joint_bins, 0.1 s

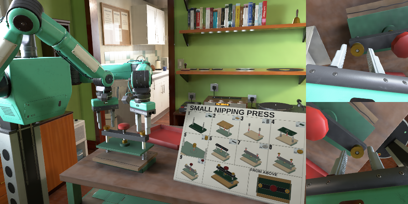R joints 130 -2 -129 107 -52 48 119, 460 56 161, 0 0 -100, -64 -77 0, 46. L joints 93 21 -92 82 -88 89 -48, 652 60 163, 0 0 -100, -94 33 0, 46. Torso joints 684. Base. Camera 1169 -757 483, -49 85 -21, 87 49 -3

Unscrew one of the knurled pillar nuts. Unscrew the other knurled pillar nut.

128 128 128 128 128 128 128 107 128 128 128 128 128 128 128 107 128 128 128 128
